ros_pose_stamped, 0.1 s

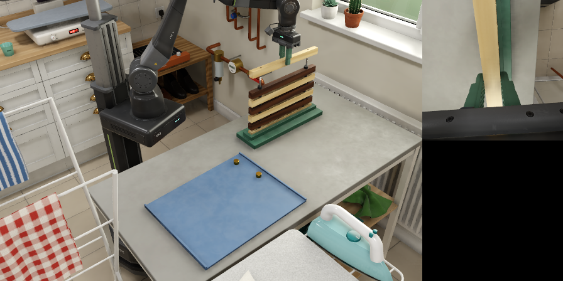R 551 317 319, 3 -4 -100, -95 31 -5, 21. Base. Camera 1261 -1156 1146, -48 64 -60, 82 57 -4
pose: {position: {x: 0.5506, y: 0.3171, z: 0.3192}, orientation: {x: -0.586, y: 0.810, z: -0.026, w: 0.002}}
gripper: {position: 0.0214}
base: {forward: 0.0000, left: 0.0000, turn_left: 0.000}

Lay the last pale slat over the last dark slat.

pose: {position: {x: 0.5506, y: 0.3158, z: 0.3192}, orientation: {x: -0.586, y: 0.810, z: -0.026, w: 0.002}}
gripper: {position: 0.0000}
base: {forward: -0.0001, left: 0.0003, turn_left: 0.000}
